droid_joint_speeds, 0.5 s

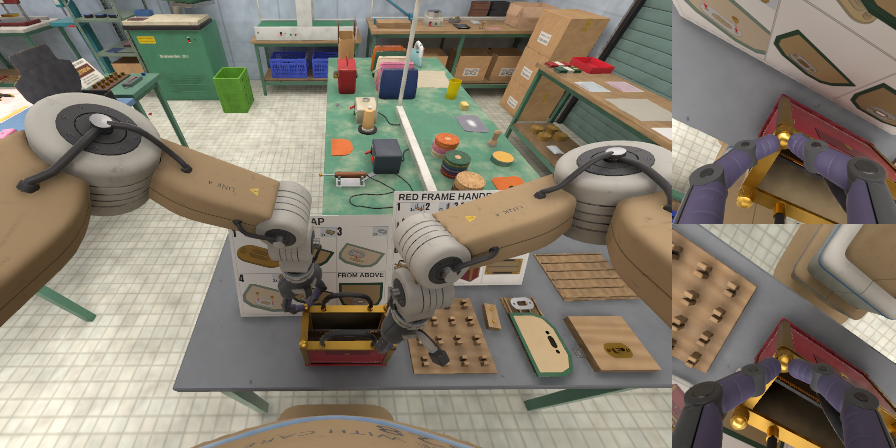R joints 85 10 -112 113 -71 -14 70, 270 -122 167, 0 0 -100, -53 85 0, 5, tips 0 -11 144, 0 11 145. L joints 95 -5 -126 88 -53 6 -55, 352 70 166, 0 0 -100, 53 -85 0, 6, tips 0 11 144, 0 -11 145. Torso joints 665. Base. Head 0 48. Camera 93 -1 733, 67 0 -74, 0 -100 0

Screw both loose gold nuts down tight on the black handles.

[0.01, 0.00, 0.00, 0.00, 0.00, 0.01, 0.00, 0.93, 0.000, -0.019, 0.006, 0.000, 0.029, 0.011, 0.01, -0.01, 0.00, 0.00, -0.01, 0.00, 0.01, 0.93, 0.000, 0.007, -0.001, 0.000, -0.015, 0.003, 0.000, 0.000, 0.000, 0.000, 0.00, 0.00]
